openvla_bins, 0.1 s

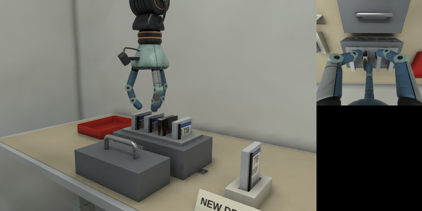R -20 -3 675, 0 98 17, -37 -16 92, 41, tips 0 -28 147, 25 14 147, -25 14 147. Camera 290, 0 -98 -18

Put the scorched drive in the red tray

135 127 135 128 105 123 74 128 128 128 128 128 128 128 128 128
